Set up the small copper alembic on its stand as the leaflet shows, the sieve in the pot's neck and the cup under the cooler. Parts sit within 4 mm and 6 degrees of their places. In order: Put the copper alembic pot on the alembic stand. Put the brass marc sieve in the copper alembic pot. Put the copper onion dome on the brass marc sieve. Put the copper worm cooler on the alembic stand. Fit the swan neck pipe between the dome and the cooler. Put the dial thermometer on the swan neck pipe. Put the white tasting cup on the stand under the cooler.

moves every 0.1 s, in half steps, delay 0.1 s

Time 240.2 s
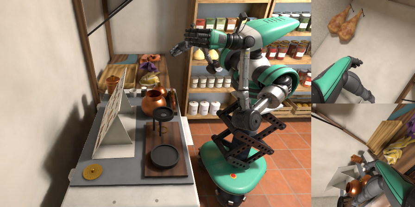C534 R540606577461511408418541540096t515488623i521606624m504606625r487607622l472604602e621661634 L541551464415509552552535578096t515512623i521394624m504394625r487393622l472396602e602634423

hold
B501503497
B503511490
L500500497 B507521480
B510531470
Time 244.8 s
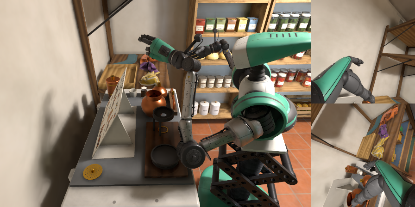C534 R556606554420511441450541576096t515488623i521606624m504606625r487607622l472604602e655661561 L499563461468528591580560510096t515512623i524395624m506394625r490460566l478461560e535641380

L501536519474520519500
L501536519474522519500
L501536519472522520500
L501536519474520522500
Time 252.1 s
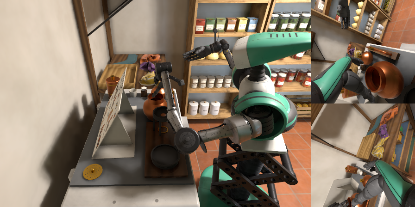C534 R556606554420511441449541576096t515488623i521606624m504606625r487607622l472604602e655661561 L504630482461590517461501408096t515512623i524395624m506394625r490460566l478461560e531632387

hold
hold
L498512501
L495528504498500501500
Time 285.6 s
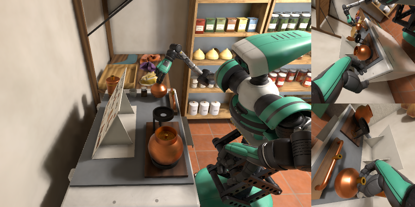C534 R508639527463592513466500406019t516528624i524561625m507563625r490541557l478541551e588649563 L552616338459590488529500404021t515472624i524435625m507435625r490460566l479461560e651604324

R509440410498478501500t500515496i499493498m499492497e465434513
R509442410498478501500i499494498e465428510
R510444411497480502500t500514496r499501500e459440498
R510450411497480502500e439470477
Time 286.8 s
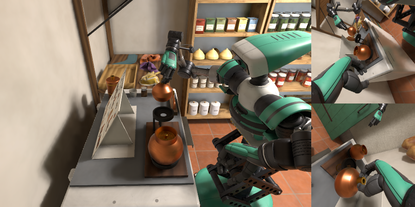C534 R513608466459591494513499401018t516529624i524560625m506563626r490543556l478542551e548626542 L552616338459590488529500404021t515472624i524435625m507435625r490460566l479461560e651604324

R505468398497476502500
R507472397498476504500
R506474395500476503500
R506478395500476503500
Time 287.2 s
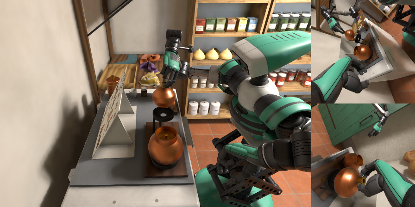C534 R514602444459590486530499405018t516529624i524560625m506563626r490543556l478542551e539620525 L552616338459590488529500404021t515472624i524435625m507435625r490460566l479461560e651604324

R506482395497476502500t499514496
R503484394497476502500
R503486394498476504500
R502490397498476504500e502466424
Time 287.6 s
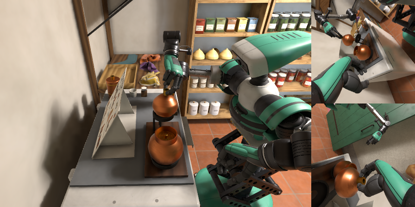C534 R515598422462590479547499412018t515529624i524560625m506563626r490543556l478542551e535613507 L552616338459590488529500404021t515472624i524435625m507435625r490460566l479461560e651604324

R502502410498480504500e505474439
R500514428497484502500e505488452
R500524458
R498526484498496501500
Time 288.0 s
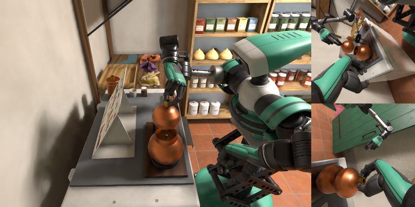C534 R516599402464589473559500420018t515529624i524560625m506563626r490543556l478542551e536608493 L552616338459590488529501404021t515472624i524435625m507435625r490460566l479461560e651604324

R499518498
hold
hold
hold
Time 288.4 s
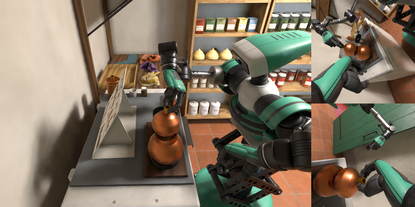C534 R515603400464589472561500421018t515529624i524560625m506563626r490543556l478542551e536610492 L551616338459590488529500404021t515472624i524435625m507435625r490460566l479461560e651604324

R501498502
hold
R501500502
R506500501497500502500
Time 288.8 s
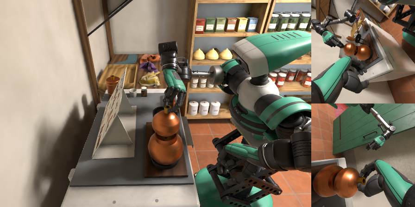C534 R516603400464589472561500421018t515529624i524560625m506563626r490543556l478542551e536610492 L552616338459590488529501404021t515472624i524435625m507435625r490460566l479461560e651604324

R507502500
R507502500497500502500
R504504502497500502500
R503506500
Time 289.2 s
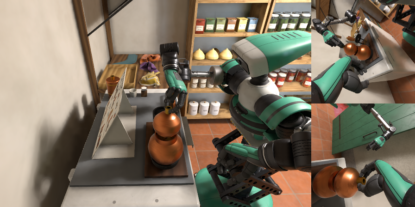C534 R517603399463588470561499421018t515529624i524560625m506563626r490543556l478542551e536612493 L552616338459590488529501404021t515472624i524435625m507435625r490460566l479461560e651604324

R501508502m500491496
R500510500
R500508500
R503506500
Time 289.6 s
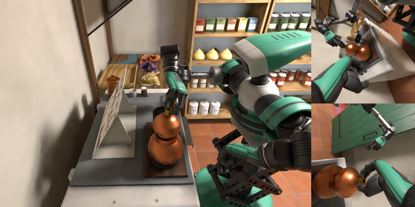C534 R517605400462587470561499421018t515529624i524560625m506563626r490543556l478542551e536614495 L552616338459590488529501404021t515472624i524435625m507435625r490460566l479461560e651604324

R504502502
R505500504
R505498504
R506498505
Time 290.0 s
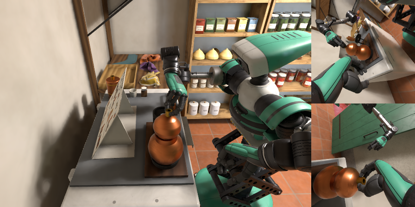C534 R517606400462587470561499421018t515529624i524560625m506563626r490543556l478542551e535615495 L552616338459590488529501404021t515472624i524435625m507435625r490460566l479461560e651604324

hold
R504500502
R500502500502500499500
R496504498502500496500
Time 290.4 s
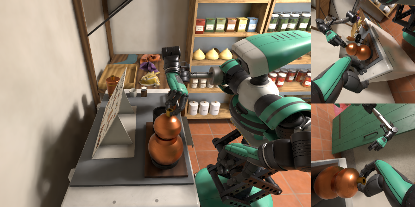C534 R518607400462587469561499421018t515529624i524560625m506563626r490543556l478542551e535615496 L552616338459590488529501404021t515472624i524435625m507435625r490460566l479461560e651604324

R494504495504500495500
R493504493505500494500
R493504493505500494500
R494504495505500494500
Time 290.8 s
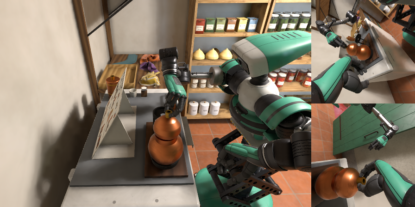C534 R517608399465589472561499421018t515529624i524560625m506563626r490543556l478542551e536614494 L552616338459590488529501404021t515472624i524435625m507435625r490460566l479461560e651604324

R492504496505500494500
R494502495504500495500
R496502498
R500502500
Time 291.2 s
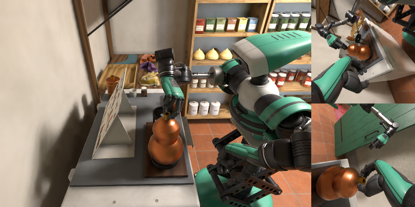C534 R515609398469592475561499421018t515529624i524560625m506563626r490543556l478542551e536613491 L552616338459590488529500404021t515472624i524435625m507435625r490460566l479461560e651604324

hold
hold
R500500500t500511497i499496499m500492497
R500496500502500499500t500504499i500499500m500497499
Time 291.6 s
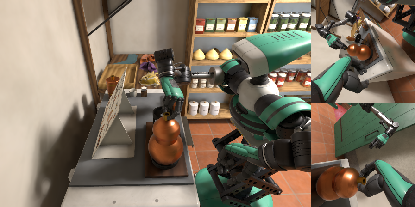C534 R515610398469592475561499421018t515529624i524560625m506563626r490543556l478542551e536613491 L552616338459590488529501404021t515472624i524435625m507435625r490460566l479461560e651604324

R502480503t500499500i500501500m500501500
R503462508500502500500t500499500i500501500m500501500
R494446529498508501500t500499500i500502500m500502500
R481448553498514501500t500497500i500505500m500504500r500500501l500500501e499468536
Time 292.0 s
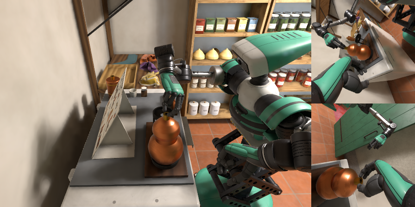C534 R515605399470592476560499420020t515528624i524561625m506564626r490543556l478542551e536610490 L551616338459590488529501404021t515472624i524435625m507435625r490460566l479461560e651604324

R463462576500522503500t500491500i500511500m500509499r500498503l500499504e497470561
R448480589501526502500t500487500i500515500m500513499r500499503l500499503
R443490595501528502500t500483500i500518500m500516499r500498506l501498505
R443490595501530502500t500482500i500518500m500517500r500499504l501500503
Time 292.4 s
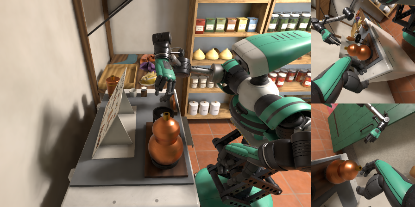C534 R506598416465592482546500411042t515518624i524574625m506575625r490542559l478541554e536605501 L552616338459590488529501404021t515472624i524435625m507435625r490460566l479461560e651604324

R445490594501530502500t500482500i500518500m500518500r500500502l500500503
R445492594501530502500t500482499i500518500m500518500r500500502l500500502
R443496595501532502500t500484499i500517499m500517500r500500502
R443498595501532502500
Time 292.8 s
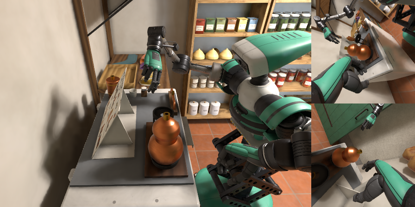C534 R494596436461591490525500403088t515495624i524598625m506598625r490541563l478540558e537606515 L552616338458590488529501404021t515472624i524435625m507435625r490460566l479461560e651604324

R443500595501532502500r500500502l501500501
R445502594501534502500
R445504594502534503500
R444506593502532503500l500499501
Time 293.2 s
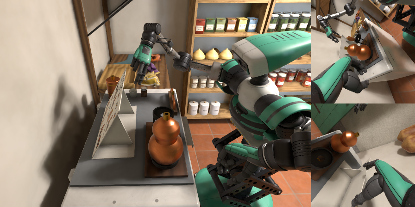C534 R481597456458591500501501400096t515488623i524606624m506606625r490541565l479540559e540606525 L552616338459590488529501404021t515472624i524435625m507435625r490460566l479461560e651604324

R444510593500532503500
R444514593500532503500
R442518594502532503500
R444520593502530503500e508514519
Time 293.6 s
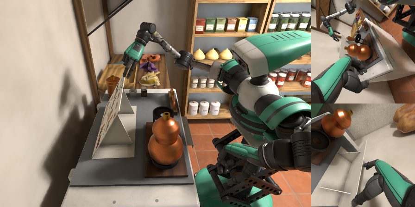C534 R469599476458590510478501402096t515488623i524606624m506606625r490541566l478539560e543607533 L552616338459590488529501404021t515472624i524435625m507435625r490460566l479461560e651604324

R444522593501530502500
R445526591501530502500
R445528591502530503500
R444532590501530504500
